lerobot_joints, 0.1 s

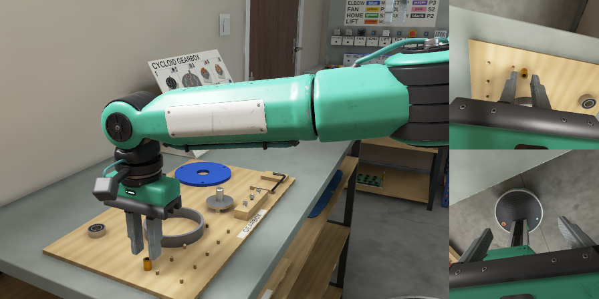R joints 142 42 -100 125 -44 89 -100, 347 -137 377, 0 1 -100, 0 -100 -1, 110. L joints 111 94 -120 76 -89 81 -96, 407 784 49, 0 0 -100, 98 22 0, 23. Torso joints 619. Base. Camera -23 1126 403, 59 -74 -33, -78 -62 0
{"right_j1.pos": 142.1, "right_j2.pos": 42.0, "right_j3.pos": -100.0, "right_j4.pos": 125.1, "right_j5.pos": -44.0, "right_j6.pos": 89.4, "right_j7.pos": -100.4, "right_grip.pos": 100, "left_j1.pos": 111.2, "left_j2.pos": 93.9, "left_j3.pos": -119.8, "left_j4.pos": 75.5, "left_j5.pos": -89.2, "left_j6.pos": 81.3, "left_j7.pos": -95.5, "left_grip.pos": 21, "t1.pos": 618.8, "forward.pos": 0.0, "left.pos": 0.0, "turn_left.pos": 0.0}

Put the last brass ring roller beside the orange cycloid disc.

{"right_j1.pos": 142.1, "right_j2.pos": 42.0, "right_j3.pos": -100.0, "right_j4.pos": 125.1, "right_j5.pos": -44.0, "right_j6.pos": 89.4, "right_j7.pos": -100.4, "right_grip.pos": 100, "left_j1.pos": 111.1, "left_j2.pos": 93.9, "left_j3.pos": -119.7, "left_j4.pos": 75.8, "left_j5.pos": -89.3, "left_j6.pos": 81.3, "left_j7.pos": -95.2, "left_grip.pos": 21, "t1.pos": 618.8, "forward.pos": 0.0, "left.pos": 0.0, "turn_left.pos": 0.0}
